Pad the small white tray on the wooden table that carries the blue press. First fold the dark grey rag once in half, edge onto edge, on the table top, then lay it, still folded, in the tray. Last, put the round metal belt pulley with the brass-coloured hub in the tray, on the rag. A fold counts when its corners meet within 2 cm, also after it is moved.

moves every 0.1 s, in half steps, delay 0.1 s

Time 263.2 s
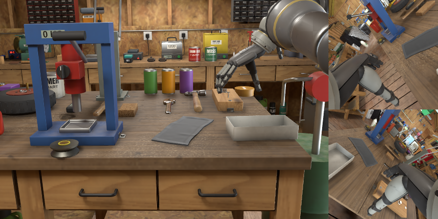C514 R593530564500600500400500504081t513490603i518589604m503590605r489590602l476588586e692496582 L548539467500600500600500496081t513510603i518411604m503410605r489410602l476412586e574509387

hold
Lm500501500
Li498500500m500516499r500509501l500502501
Li497500500m500537488r500536496l502520506
Li496500500m501547468r502554473l505545497
Li497500500m502536463r502544457l506552473
Lm501516473r502521462l504533460
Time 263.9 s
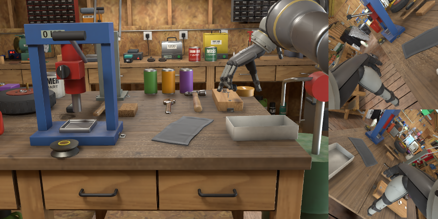C514 R593530564500600500400500504081t513490603i518589604m503590605r489590602l476588586e692496582 L548539467500600500600500496065t513510603i514411604m504455585r490457588l479446589e574509387

Li499500500m501504488
Lm500501494l500500487
Li500501500m500500496r500499495l500500496
L496506514498510501500t500497501i500504501l500500498
L493514536498524504500t500493501i500507501
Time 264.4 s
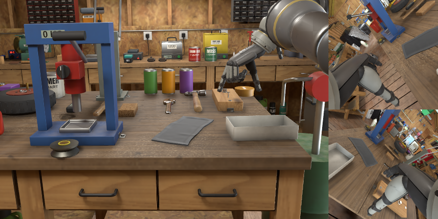C514 R593530564500600500400500504081t513490603i518589604m503590605r489590602l476588586e692497582 L548539467500600500600500496060t513511603i513412604m505463563r491467557l482468551e574509387

L492520553497532506500t500490501i500509501
L489520557497536506500t500489500i500510500
L489520557497538506500t500489500i500510500
L489522557497538506500t500489500i500511500
L490522559497538506500t500489500i500511500e485512530
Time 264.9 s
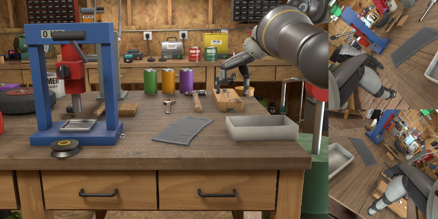C514 R593530564500600500400500504081t513490603i518589604m503590605r489590602l476588586e692497582 L545544481494600498594505465038t513496604i513427605m505463563r491466555l482467550e569513394

L487522558497538506500t500495500i500505500
L489522557497538506500t500497500i500504500
L489522557497536506500t500498500
L489522557497536506500t500497500
L489522557497538506500t500496500i500505500
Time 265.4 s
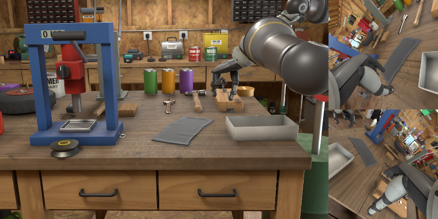C514 R593530564500600500400500504081t513490603i518589604m503590605r489590602l476588586e692496582 L542550497488599497576508435025t513487605i513436605m505463563r491466555l482467550e565517403

L489520557497538506500t501484497i501517496m500500498r500500498l500500498e488514532
L489520557497538506500t500498500i500502500m501500500r500500501l501500500e489512534
L489520557497538506500t499503500i499495500r500500501
L491522556497536506500t499507501i499490502m500500501r500500501l500500501
L490522554497536506500
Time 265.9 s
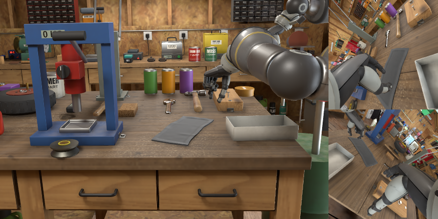C514 R593530564500600500400500504081t513490603i518589604m503590605r489590602l476588586e692496582 L539556512481598499548508413019t513483604i513439605m506463562r492466556l483467550e562522412

L488522555497538506500
L489522557497538506500
L489522557497538506500
L489522557497538506500e498516552
L488520555498538508500
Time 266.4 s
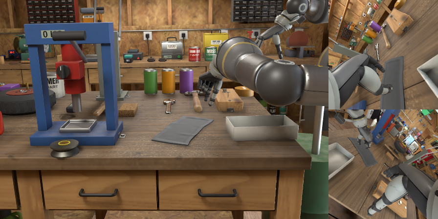C514 R593530564500600500400500504081t513490603i518589604m503590605r489590602l476588586e692496582 L535562529476597504512507401022t512485604i513436606m505463562r492466556l482467550e560529428

L489520557496538509500
L489522557495538507500e504520562
L489522557497538506500e507506565
L488522555497538506500e512508569
L488520555495536507500e519516577
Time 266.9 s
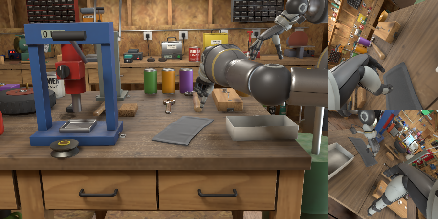C514 R593530564500600500400500504081t513490603i518589604m503590605r489590602l476588586e692497582 L532567543472596509480504402022t512485604i513436606m505463562r492466556l482467550e561532441

L489522557495536507500e526512584
L492516542499528505500e524502565
L497506518500514504500e513498530
L498500501e503500505
L499502498500500500500e497500499
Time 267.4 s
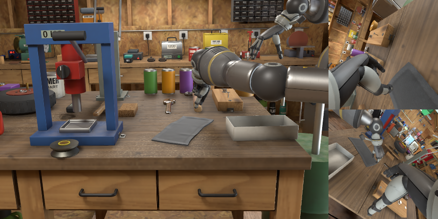C514 R593530564500600500400500504081t513490603i518589604m503590605r489590602l476588586e692496582 L531571553470595514458500409022t512485604i513436606m505463562r492466556l482467550e566534458

L497502499
hold
hold
hold
L497520502500502500500
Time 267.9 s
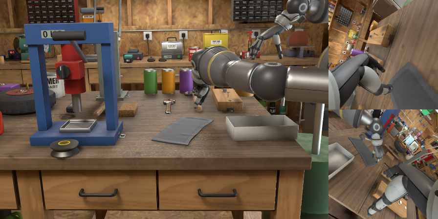C514 R593530564500600500400500504081t513490603i518589604m503590605r489590602l476588586e692497582 L530571553471595514458500409022t512485604i513436606m505463562r492466556l482467550e565534458

L496538505500504500500
L497544506500504500500
L496540505
L498534501500502500500
L500526500
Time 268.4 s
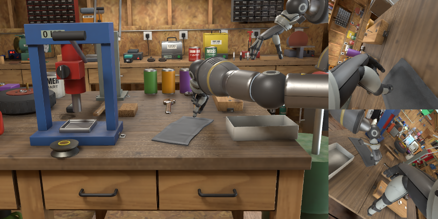C514 R593530564500600500400500504081t513490603i518589604m503590605r489590602l476588586e692497582 L529581554471595514456500410022t512485604i513436606m505463562r492466556l482467550e566540460

L500516500
hold
hold
hold
L500502500
L500504500
